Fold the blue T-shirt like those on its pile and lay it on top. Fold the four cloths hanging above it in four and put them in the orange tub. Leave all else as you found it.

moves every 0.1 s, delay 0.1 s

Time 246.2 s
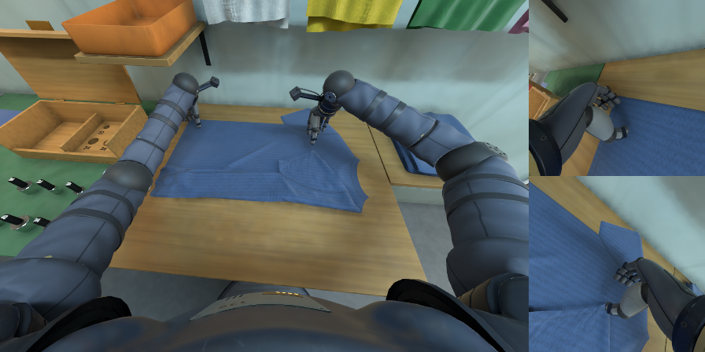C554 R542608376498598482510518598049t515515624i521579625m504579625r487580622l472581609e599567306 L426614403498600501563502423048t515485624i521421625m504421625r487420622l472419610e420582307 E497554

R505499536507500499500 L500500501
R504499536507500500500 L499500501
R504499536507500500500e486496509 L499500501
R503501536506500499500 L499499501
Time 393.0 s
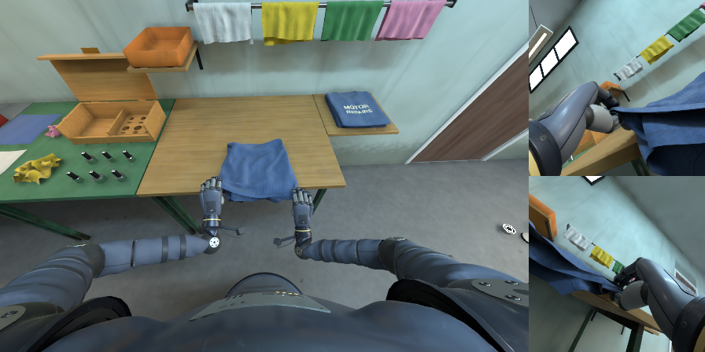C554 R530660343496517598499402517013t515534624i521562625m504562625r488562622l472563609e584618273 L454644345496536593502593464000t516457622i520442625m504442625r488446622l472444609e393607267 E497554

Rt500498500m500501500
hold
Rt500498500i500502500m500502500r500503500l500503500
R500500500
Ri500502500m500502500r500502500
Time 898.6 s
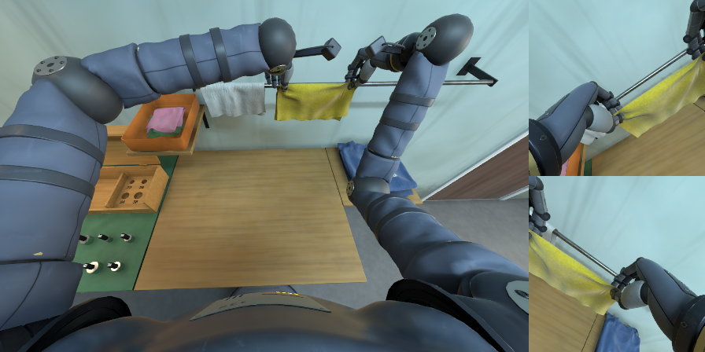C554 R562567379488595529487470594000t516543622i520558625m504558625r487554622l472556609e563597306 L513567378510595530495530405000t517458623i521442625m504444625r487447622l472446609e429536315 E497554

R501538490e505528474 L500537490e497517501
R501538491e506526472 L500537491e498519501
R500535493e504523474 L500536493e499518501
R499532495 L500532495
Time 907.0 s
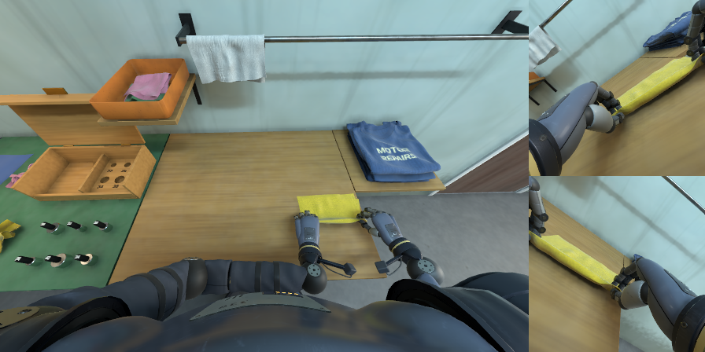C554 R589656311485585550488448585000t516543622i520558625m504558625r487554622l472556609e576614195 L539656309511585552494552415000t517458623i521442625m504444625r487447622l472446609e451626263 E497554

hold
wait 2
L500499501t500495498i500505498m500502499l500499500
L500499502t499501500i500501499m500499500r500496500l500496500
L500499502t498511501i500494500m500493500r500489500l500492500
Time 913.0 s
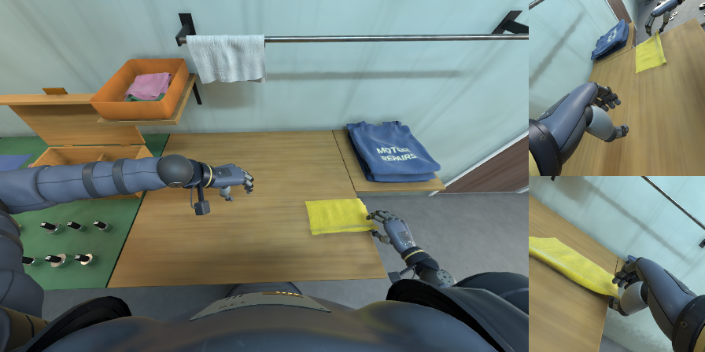C554 R597656307484581556488442581027t515527623i521569626m504569626r487569622l472571609e578612192 L478621320509600505413510452043t515482624i521424626m504424626r487423622l472422609e377563284 E497554

R504503493t500485502i500503500m500503500r500504500l500504500
R508503490t499484501
R511504489500499500500t499482501i500503500m500504500r500503500l500503500
R513504491500496500500t497482500
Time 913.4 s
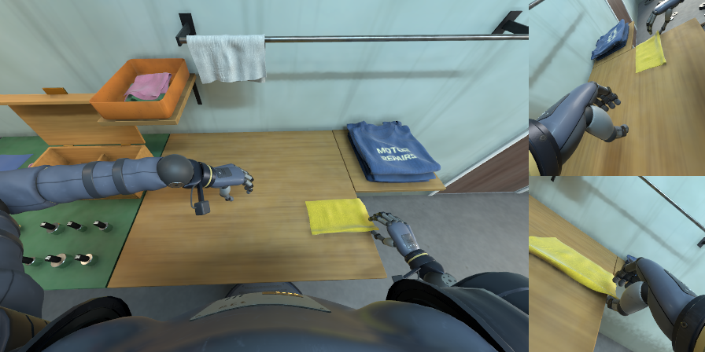C554 R600656304484581556488442581041t516517625i521572626m504573626r487574622l472576610e578611191 L478621320509599505413510452043t515482624i521424626m504424626r487423622l472422609e377563284 E497554

R514501495500492500500t499495500i500503500m500503500r500502500l500502500
R514499497500490500500t500506500
R512499498500490500500t500505500r500502500l500502500
R508499499500490500500t500506500i500501500
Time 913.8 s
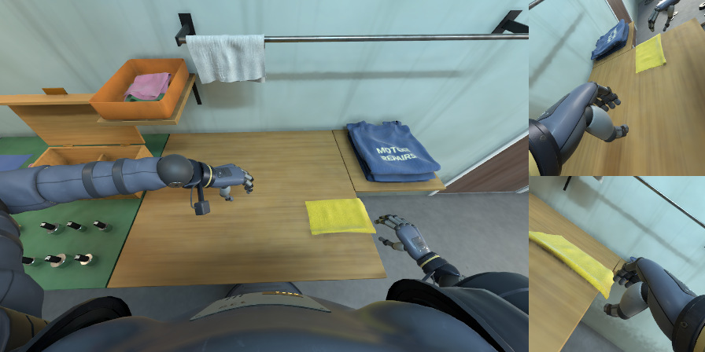C554 R604656302478581554479442579047t515513625i521575626m504575626r487575622l472577610e583610193 L478621320509600505413510452043t515482624i521424626m504424626r487423622l472422609e377563284 E497554

R507499500500491500500m500501500
R506499500500494500500
R504500500500496500500
hold
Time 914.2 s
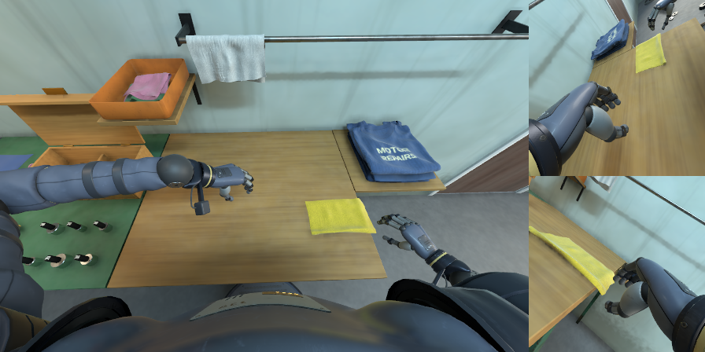C554 R606656302472581551470442576044t515517625i521576626m504576626r487577622l472578610e590610197 L478621320509600505413510452043t515482624i521424626m504424626r487423622l472422609e377563284 E497554

R500500500500499500500
hold
hold
R501499501500497499500t500499500i500501500r500501500l500501500
R502499503500493499500t500498500i500503500m500502500r500503500l500503500
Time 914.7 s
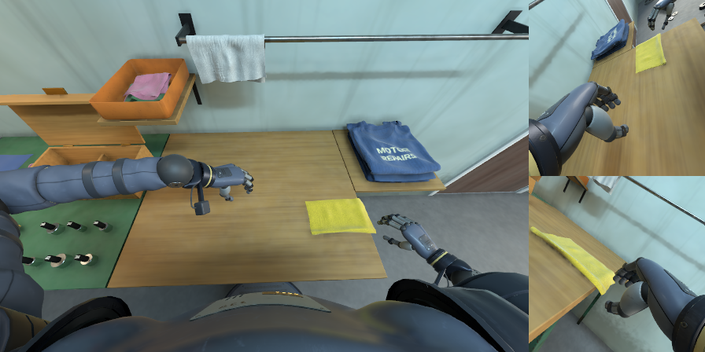C554 R607656302471581551469442575044t515517625i521576626m504576626r487577622l472578610e591610198 L478621320509600505413510452043t515482624i521424626m504424626r487423622l472422609e377563284 E497554

R503499505501488498500
R503499506502485498500t500497500i500503500m501503500r500503500l500503500
R503499508502484498500i500502500
R502499508502484498500t500497500i500503500m500503500r500503500l500503500
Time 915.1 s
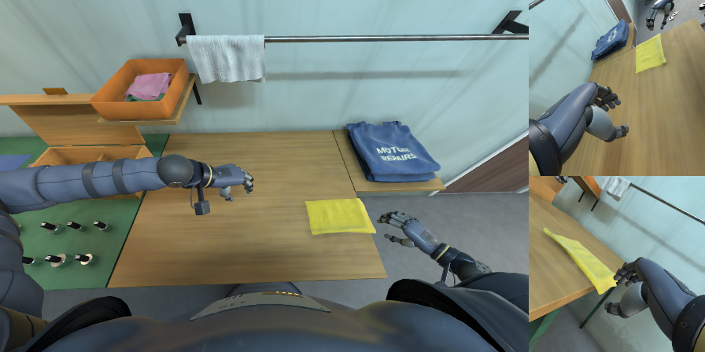C554 R607655303465581547456442568048t515515625i521579626m504579626r487579622l472581610e598609204 L478621320509600505413510452043t515482624i521424626m504424626r487423622l472422609e377563284 E497554

R501500508503484498500t500497500
R501500509504484499500t500497500i500503500m500503500r500503500l500503500
R501500510504484499500t500497500m500503500
R501500511504484500500t500497500i500503500m500503500r500503500l500502500
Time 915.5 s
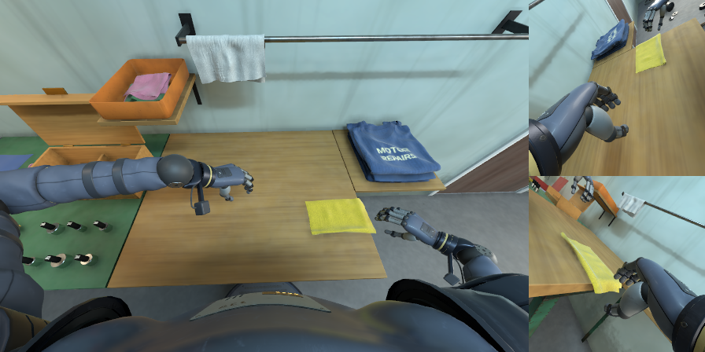C554 R608655308455580540438440550056t515511625i521582626m504582626r487583622l472585610e607608219 L478621320509600505413510452043t515482624i521424626m504424626r487423622l472422609e377563284 E497554

R499501512505484500500
R498502512506484500500t500498500i500502500m500502500r500502500l501502500
R496504513506485501500
R495505513506485501500t500498500i500502500m500502500r500502500l500502500
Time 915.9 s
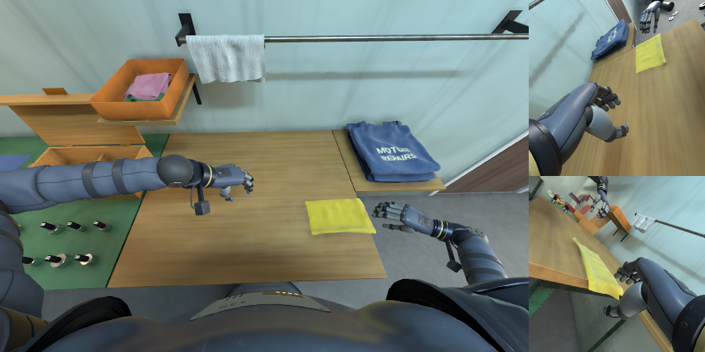C554 R607656312447577536429437532060t515509625i521584626m504585626r487585622l472587610e611608230 L478621320509600505413510452043t515482624i521424626m504424626r487423622l472422609e377563284 E497554

R494506514507485501500
R493506514507486501500t500498500i500503500m500502500r500503500l500502499
R491508513506487501500
R490509511505489502500t500498500m500502500
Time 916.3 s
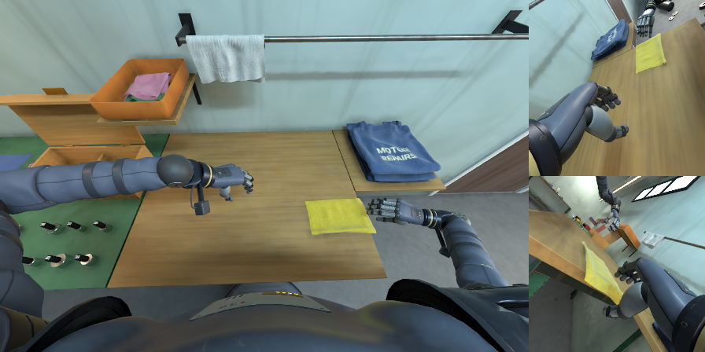C554 R604658317438572531426433509064t515507625i521587626m504586626r487587622l473588610e611608248 L478621320508600505413510452043t515482624i521424626m504424626r487423622l472422609e377563284 E497554

R490510506503493503500
R491510502501497504500
R494508500500499504500
R496505500500500504500
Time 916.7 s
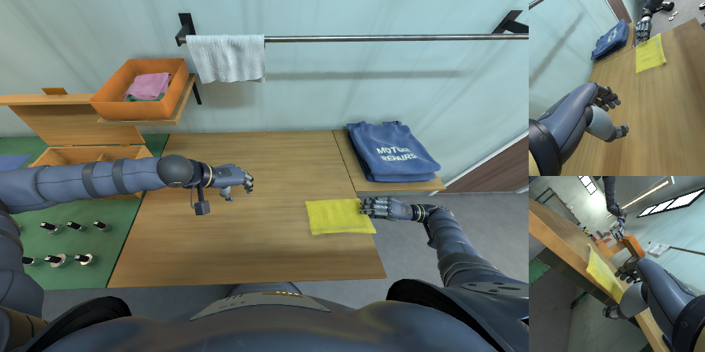C554 R600662320431568527429429497067t515506625i521588626m504588626r487589622l473587610e608607262 L478621320509600505413510452043t515482624i521424626m504424626r487423622l472422609e377563284 E497554

R498503500
R499501500
hold
hold
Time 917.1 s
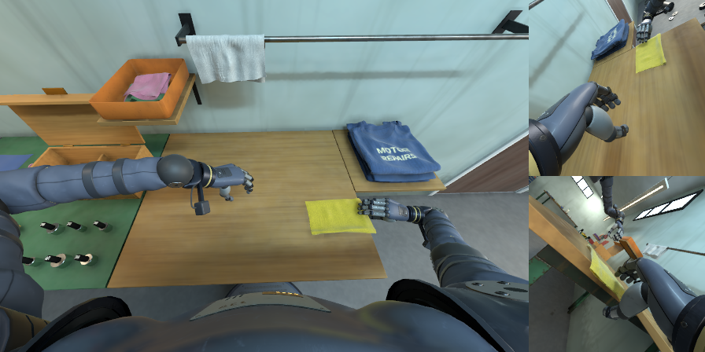C554 R599664320429565527432427497068t515506625i521588626m504588626r487589622l473587610e606607266 L478621320509600505413510452043t515482624i521424626m504424626r487423622l472422609e377563284 E497554

hold
hold
R499500501m500499500l499503499
R497499501500500501500t500504500i500498500m500498500r500498500l499502499
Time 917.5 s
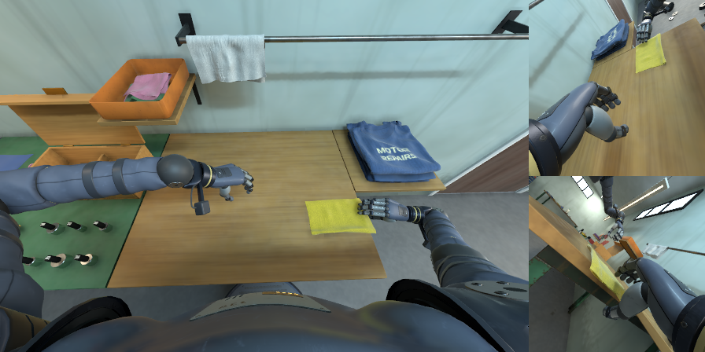C554 R599664320429565527432427497068t515506625i521588626m504588626r487589622l473587610e606607266 L478621320509600505413510452043t515482624i521424626m504424626r487423622l472422609e377563284 E497554

R495498500500500502500t500499500i500501500m500499500
R493498500500500503500t500504500i500498500m500498500r500497500l499501499
R493498501t500501500i500498500m500498500
R493497501500500502500i500499500m500499500r500497500l499500499
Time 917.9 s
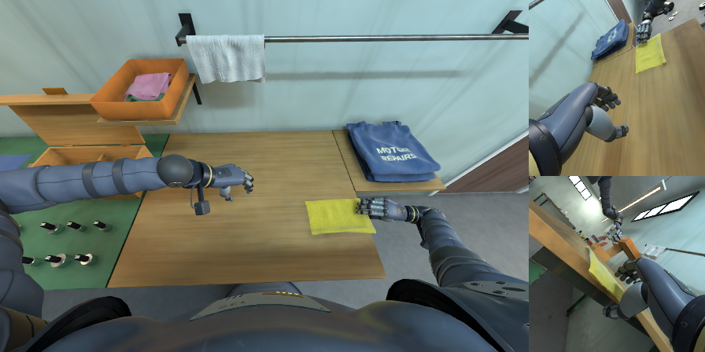C554 R596663321427563527434425497063t515508625i521586626m504586626r487586622l473584610e605608264 L478621320509600505413510452043t515482624i521424626m504424626r487423622l472422609e377563284 E497554

R494496500500500502500t500506500i500497500m500497500l499501499
R494496500500500502500t500503500i500496500m500495500r500496500l499502499
R497496500l499503498
R500495500t500503500i500496500m500495500r500495500l499500498
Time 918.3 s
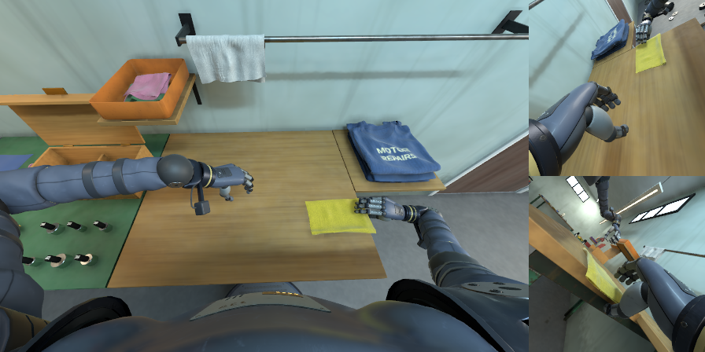C554 R594661321426561527436423497056t515512625i521583626m504582626r487583622l473582611e605609262 L478621320509600505413510452043t515482624i521424626m504424626r487423622l472422609e377563284 E497554

R502493500i500495500l499499498
R502494500500500499500i500495500m500495500r500495500l500496498
R502494500499499499500t500504500i500496500l500499499
R502494501498498499500i500495500m500495500r500496500l500496500
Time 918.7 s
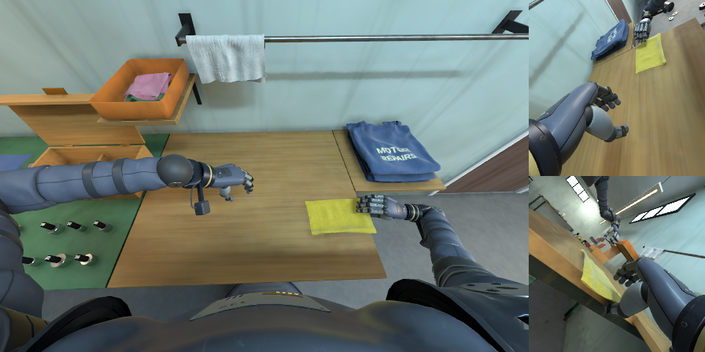C554 R594659321426562526435424497048t515514625i521578626m504577626r487577622l473580609e606610260 L478621320509600505413510452043t515482624i521424626m504424626r487423622l472422609e377563284 E497554

R501494501497497498500t500504500
R500494501497496498500t500505500i500495500m500496500r500496500l500495500
R500494501496495498500t500502500i500499500m500499500r500496500l500496500
R499495502495495498500t500506499i500496499m500497499r500492500l500492500
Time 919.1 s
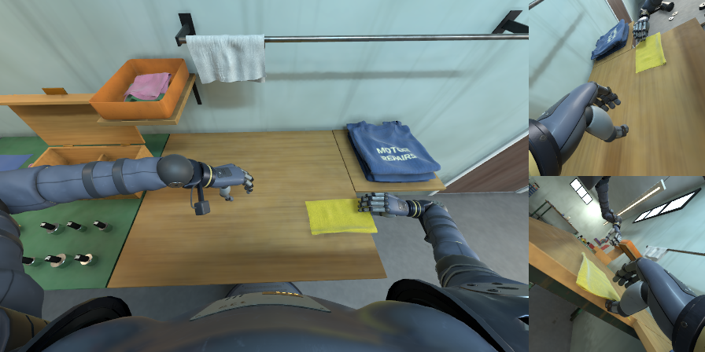C554 R595656321427565520433425497038t515519625i521572626m504572626r487573622l472575609e607608260 L478621320509600505413510452043t515482624i521424626m504424626r487423622l472422609e377563284 E497554

R499496502495494498500i500497500m500497500r500497500l500497500
R499496502495494498500i500497500m500498500r500495500l500495500e504492510
R498496501495495498500t500507499i500496500m500498500l500497500e505492508
R498497500496496498500t500508499i500495499m500497499r500496500l500496500e504494506
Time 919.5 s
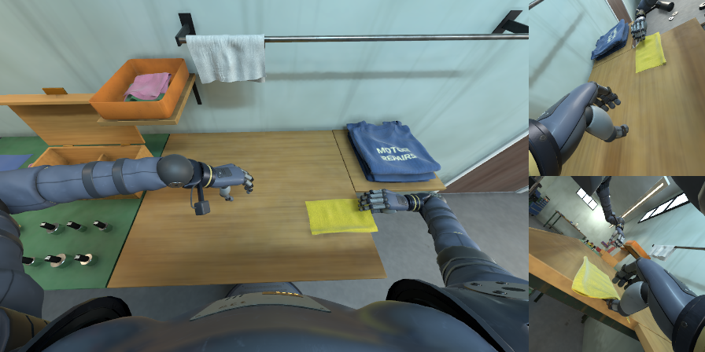C554 R594655321427568508431427497030t515524624i521569625m504570625r487567622l472569609e608606264 L478621320509600505413510452043t515482624i521424626m504424626r487423622l472422609e377563284 E497555

R498498501497497499500t500499500i500499500m500499500r500499500l500499500
R499499501498498499500t500501500i500498500m500498500r500497500l500497500
Rt500498501i500500501r500502500l500502500
R500499500t500503500i500499500m500499500r500498500l500498500
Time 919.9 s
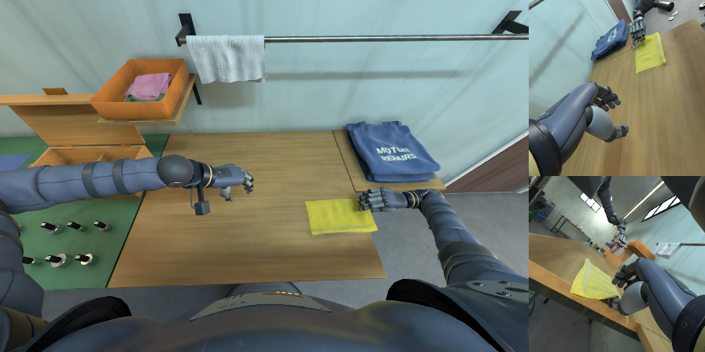C554 R594654321428570503430429497024t515527624i521566625m504568625r487564622l472566609e609604266 L478621320509600505413510452043t515482624i521424626m504424626r487423622l472422609e377563284 E497554

Rt500500501i500501500m500499500r500503500l500503500
hold
hold
hold
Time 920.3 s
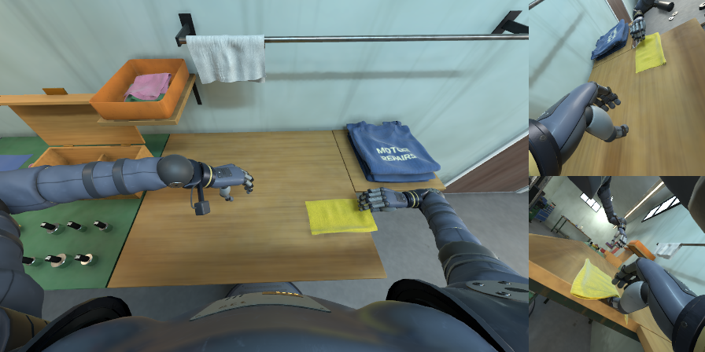C554 R594654321428570503430429497024t515528625i521567625m504566625r487567622l472569609e609604266 L478621320509600505413510452043t515482624i521424626m504424626r487423622l472422609e377563284 E497554

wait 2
R501501500t500504499i500499500r500494500l500494500
Rt500509498i500496499m500498500
R501501500t500502500i500499500m499500500
R502502500t500504499i500498500m500499500
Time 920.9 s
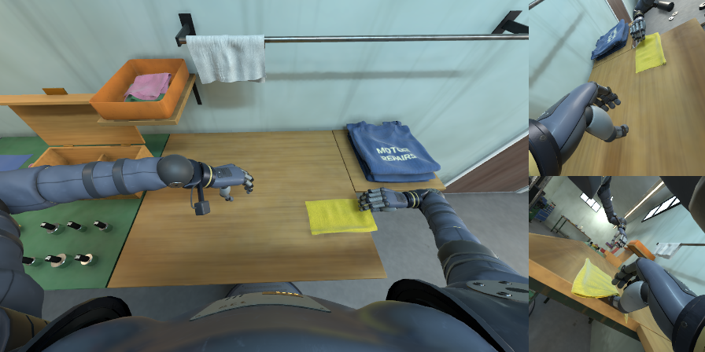C554 R594654321428570503430428497016t515533624i521564625m504565625r487562622l472563609e609604267 L478621320509600505413510452043t515482624i521424626m504424626r487423622l472422609e377563284 E497554

R502502500t500500501i500498501m500497500r500498499l500499500
R502502500t500503500i500496500m500495500r500496500l500497500
R502502500i500495500m500495500
R501502500t500503500i500495500m500495500
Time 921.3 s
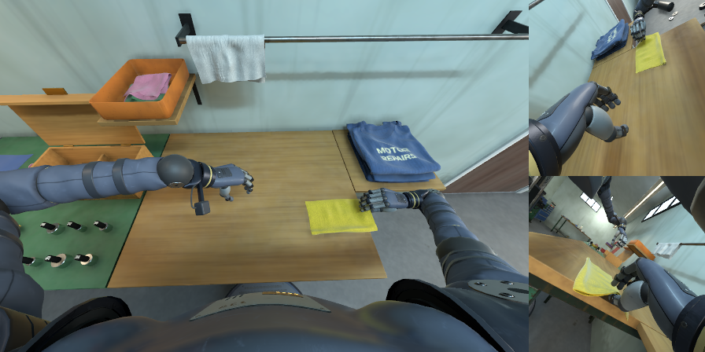C554 R595655322428570503430428497011t515535624i521561625m504561625r487558622l472561609e608603269 L478621320509600505413510452043t515482624i521424626m504424626r487423622l472422609e377563284 E497554

Ri500498500m500499500r500498500l501497500
Rt500508498i500496498m500498499r500497500l501496500
Rt500501500i500498500m500499500r500496500l500496500
R501500500t500505498i500496499m500498499l500497500
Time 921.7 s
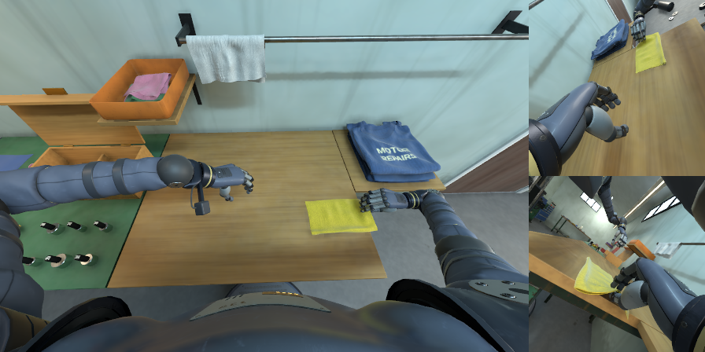C554 R595656322428570503430428497003t515539623i521557625m504559625r487556622l473557609e608603270 L478621320509600505413510452043t515482624i521424626m504424626r487423622l472422609e377563284 E497554

Rt500501501i500497501m500496501r500494499l500495500
Ri500496500m500496500r500494499l500495500
R500500500i500496500m500496500r500494500l500494500
Rt500505500i500494499m500494500
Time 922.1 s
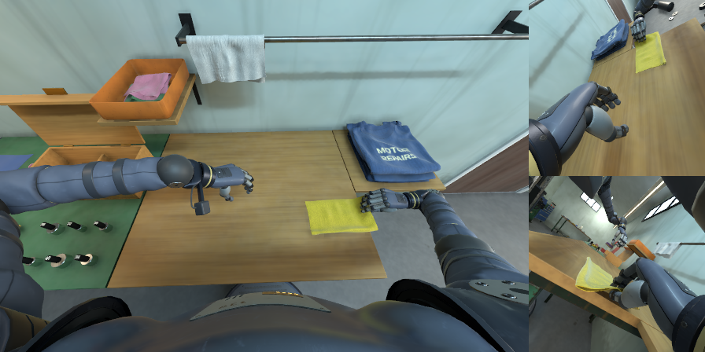C554 R596656321428570503430428497001t515539625i521555626m504555625r487549621l472552609e608603270 L478621320509600505413510452043t515482624i521424626m504424626r487423622l472422609e377563284 E497554

Rt500506500i500493499
Rt500507500m500494500
Rt500507498i500495499m500498499
Rt501515495i499491497m501495498
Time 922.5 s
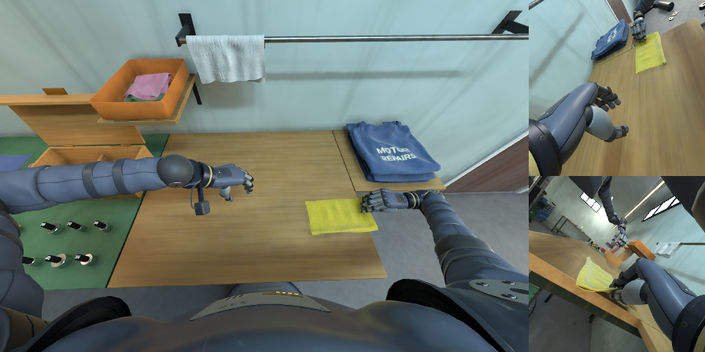C554 R596656321428570503430428497000t515538626i522553626m503551627r487547622l472549609e608603270 L478621320509600505413510452043t515482624i521424626m504424626r487423622l472422609e377563284 E497554

Rt502524492i498486495m501491496
Rt502526491i498486494
hold
hold
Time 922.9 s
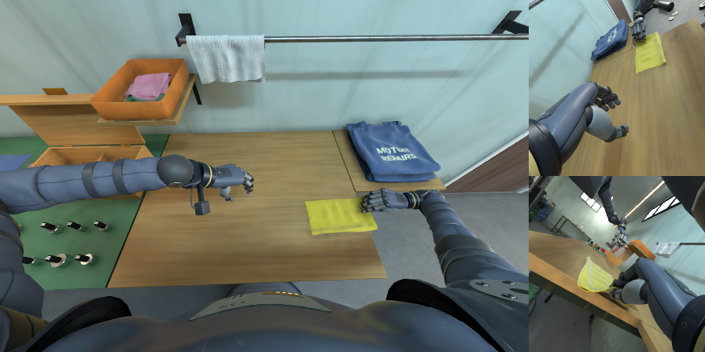C554 R596656322428570503430428497000t514540626i521553626m503551627r487547622l472549609e608603270 L478621320509600505413510452043t515482624i521424626m504424626r487423622l472422609e377563284 E497554

hold
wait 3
R499497500499499498500
R498493500498498495500
R496490500498498491500
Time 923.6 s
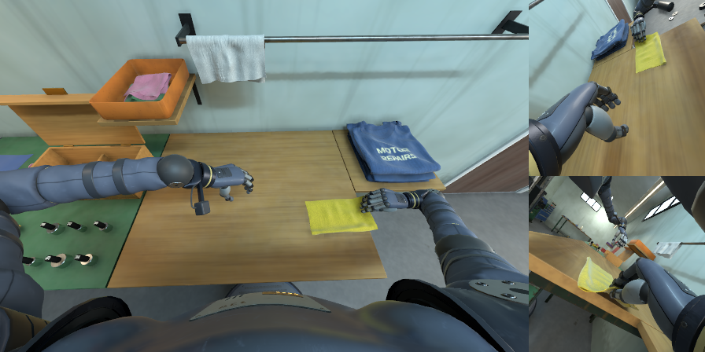C554 R595655322429571502429429497000t514540626i521553626m503551627r487547622l472549609e608603269 L478621320509600505413510452043t515482624i521424626m504424626r487423622l472422609e377563284 E497554

R494487500498498489500
R492486499499499488500
R492486499500500488500
R490487499500500488500
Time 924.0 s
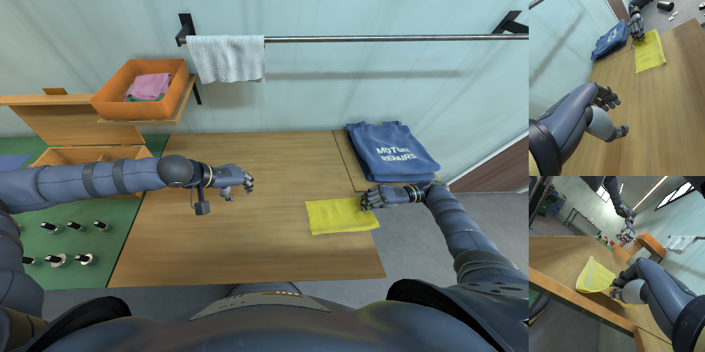C554 R593650321443582498418443497000t514540626i521553626m503551627r487547622l472549609e615601257 L478621320509600505413510452043t515482624i521424626m504424626r487423622l472422609e377563284 E497554

R489488500500500488500
R488488499501500488500
R488488499501500488500
R486489499501500488500
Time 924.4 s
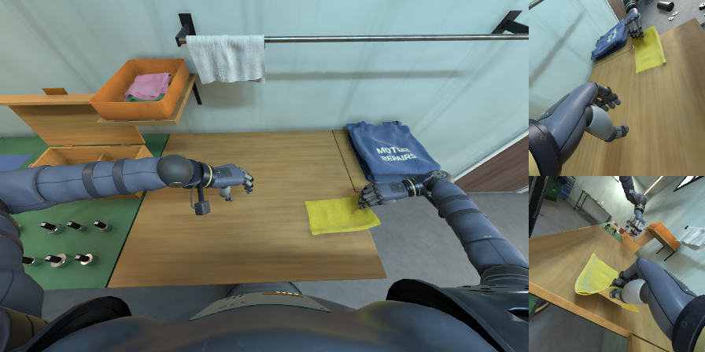C554 R589645321460591499409460496000t514540626i521553626m503551627r487547622l472549609e620596251 L478621320509600505413510452043t515482624i521424626m504424626r487423622l472422609e377563284 E497554

R485491499501500488500
R484492499500501488500
R483492499500501488500
R481492499500502488500
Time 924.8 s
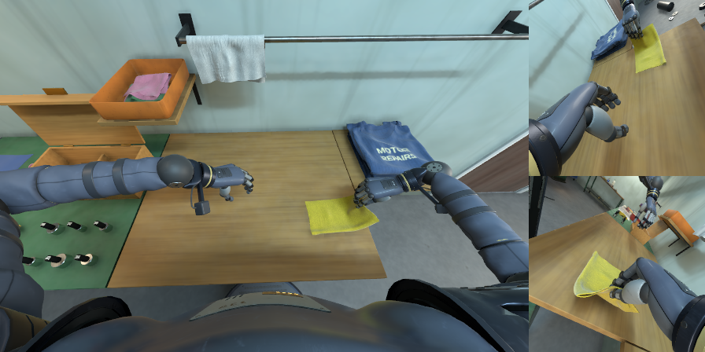C554 R584642321475597499403475497000t514540626i521553626m503551627r487547622l472549609e623593249 L478621320509600505413510452043t515482624i521424626m504424626r487423622l472422609e377563284 E497554

R480493499500502488500
R480495499501502488500
R481496499501503488500
R482498499501504489500
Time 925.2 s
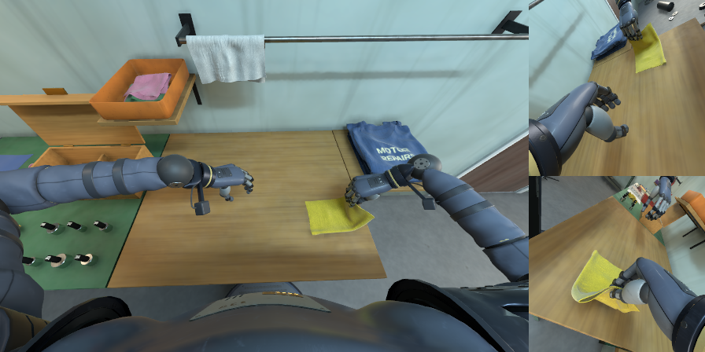C554 R576639321494600500400494499000t514540626i521553626m503551627r487547622l472549609e625589250 L478621320509600505413510452043t515482624i521424626m504424626r487423622l472422609e377563284 E497554

R482501499500504489500
R483503499500504488500
R484503500501504488500
R485503499502505489500
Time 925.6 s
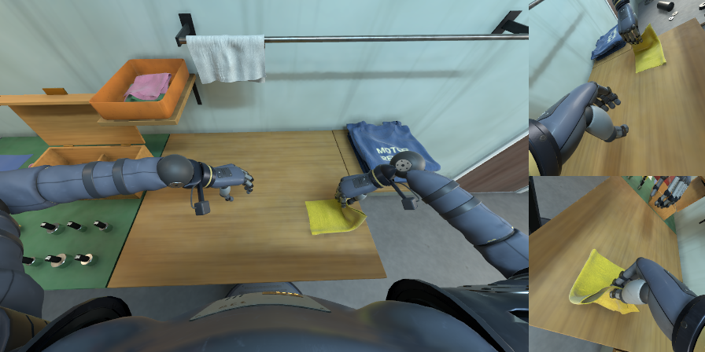C554 R568640320514599500401514506000t514540626i521553626m503551627r487547622l472549609e623590254 L478621320508600505413510452043t515482624i521424626m504424626r487423622l472422609e377563284 E497554

R484504499502505489500
R484505499502506490500
R484506499502507490500
R484507499503508491500
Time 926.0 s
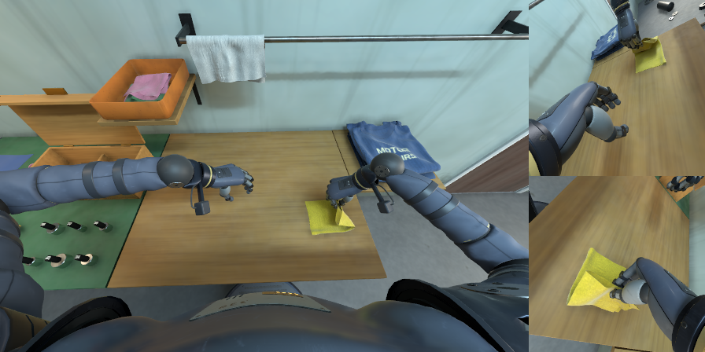C554 R563641320528596501405527513000t514540626i521553626m503551627r487547622l472549609e621594258 L478621320508600505413510452043t515482624i521424626m504424626r487423622l472422609e377563284 E497554

R484508500504508492500
R484510499504508492500
R484511499504508492500
R486511499504508493500
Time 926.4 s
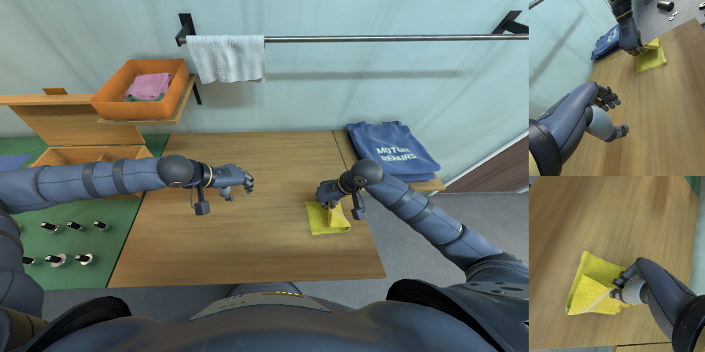C554 R556645320542591501413540528000t514540626i521553626m503551627r487547622l472549609e613602262 L478621320509600505413510452043t515482624i521424626m504424626r487423622l472422609e377563284 E497554

R488511500504507494500
R491510500503505496500
R493507499502503497500
hold
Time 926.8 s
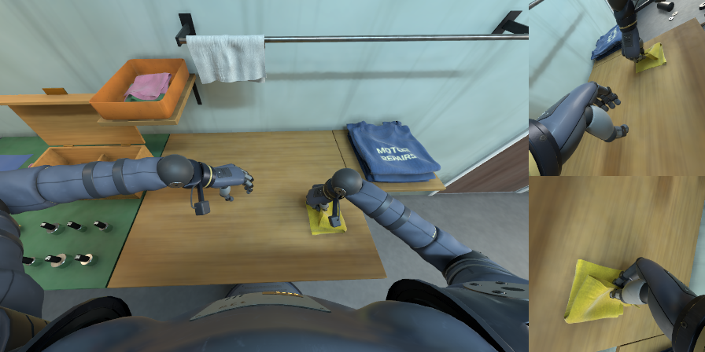C554 R552649320548587502419544537000t514540626i521553626m503551627r487547622l472549609e609606263 L478621320509600505413510452043t515482624i521424626m504424626r487423622l472422609e377563284 E497554

hold
hold
R500500500
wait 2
R498501500499498500500
R497502499497495499500
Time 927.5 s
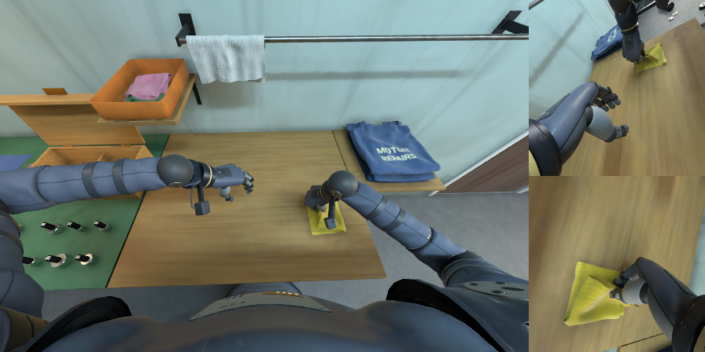C554 R551650320550587502420545538000t514540626i521553626m503551627r487547622l472549609e607607263 L478621320509600505413510452043t515482624i521424626m504424626r487423622l472422609e377563284 E497554

R495502499496493499500
R493502499495491499500
R492502498494490499500
R493502498494490499500
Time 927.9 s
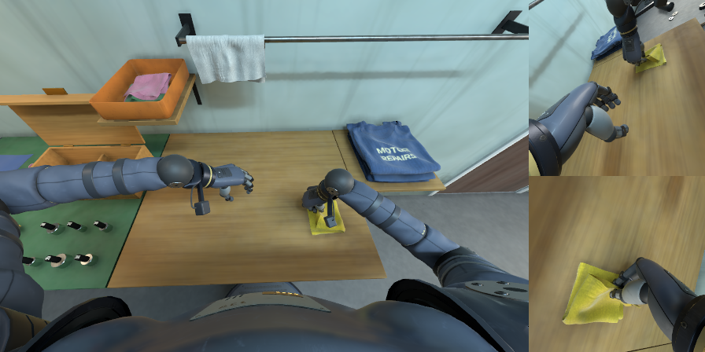C554 R549651319551586502417548528000t514540626i521553626m503551627r487547622l472549609e606607266 L478621320509600505413510452043t515482624i521424626m504424626r487423622l472422609e377563284 E497554

R494502499494490499500
R495503498494490499500
R496502498494490499500
R496502498494490499500
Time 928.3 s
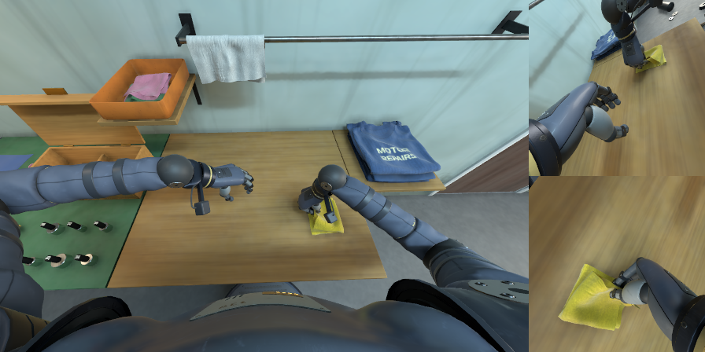C554 R546652319552586502415551510000t514540626i521553626m503551627r487547622l472549609e603608270 L478621320509600505413510452043t515482624i521424626m504424626r487423622l472422609e377563284 E497554

R496502499494490500500
R496502499494491500500
R497502499495492500500
R498502499495492499500
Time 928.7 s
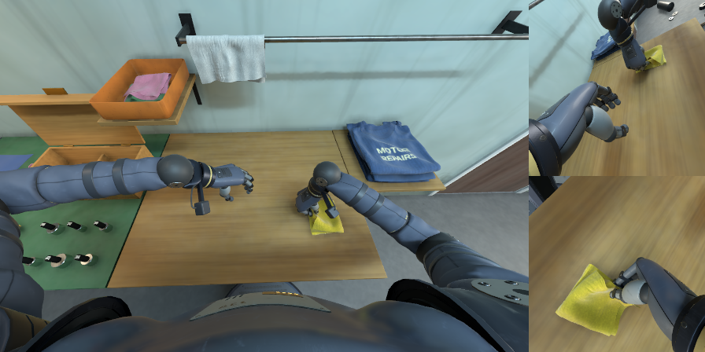C554 R545653318552585502415552493000t514540626i521553626m503551627r487547622l472549609e600608273 L478621320509600505413510452043t515482624i521424626m504424626r487423622l472422609e377563284 E497554

R499501499496494499500
R499500500498496500500
hold
hold
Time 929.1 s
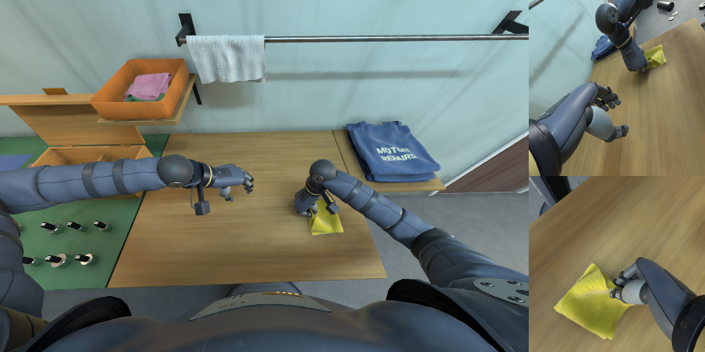C554 R544653318552585502416552482000t514540626i521553626m503551627r487547622l472549609e599608276 L478621320509600505413510452043t515482624i521424626m504424626r487423622l472422609e377563284 E497554

hold
R500501499499499500500
R500503499499499499500
R499504500499498499500
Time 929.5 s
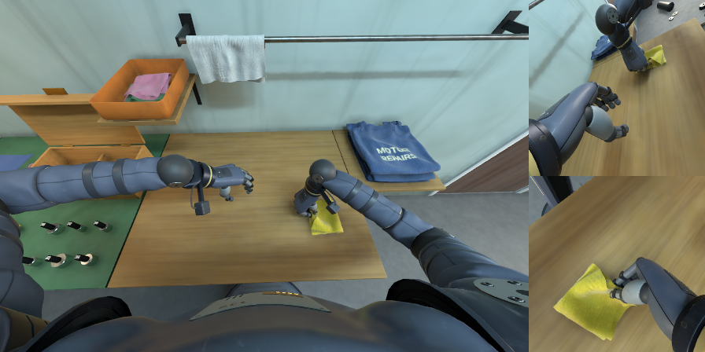C554 R544654318553585502417552481000t514540626i521553626m503551627r487547622l472549609e598608276 L478621320509600505413510452043t515482624i521424626m504424626r487423622l472422609e377563284 E497554

R499504500498497498500
R499504500498497498500
R499504500499498499500
R499503500
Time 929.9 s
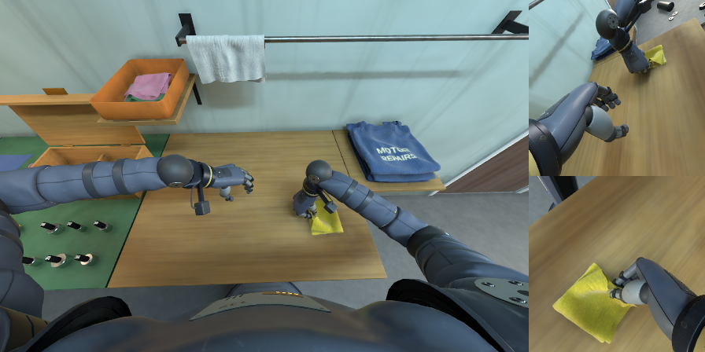C554 R544656318554584502419553476000t514540626i521553626m503551627r487547622l472549609e597608277 L478621320509600505413510452043t515482624i521424626m504424626r487423622l472422609e377563284 E497554

R499502499499499500500
hold
hold
hold
R501498501t503522493i499487495m501492496r500501500l500501500
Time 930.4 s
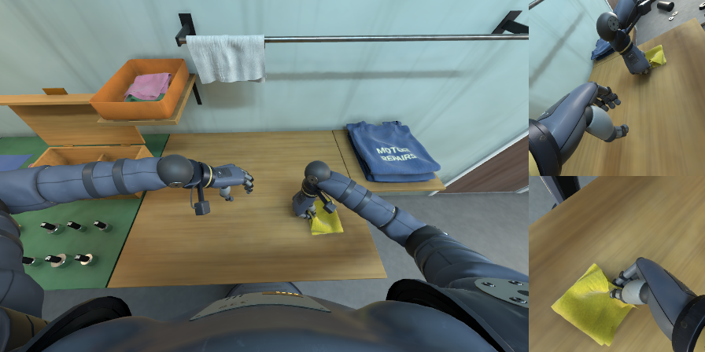C554 R543656317555584502419553475000t514540626i521553626m503551627r487547622l472549609e596608277 L478621320509600505413510452043t515482624i521424626m504424626r487423622l472422609e377563284 E497554

R502497501t502514496i499492497m501496497r500503500l500503500
R501497501t502497498i500507500m501507498r500513500l500513500
R499497501t501502498i499500499m501500498r500505500l500505500
R498498501t501492498i500506498m501507498r500510500l500509500
